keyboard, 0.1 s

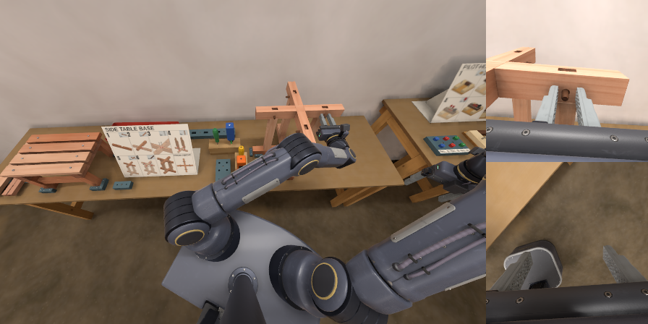R 646 546 209, 0 100 0, 81 0 -58, 98. L 376 535 557, -4 0 100, 100 0 4, 24. Base. Camera 856, 0 86 51, 100 0 0

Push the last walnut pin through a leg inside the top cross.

L> d1 s10
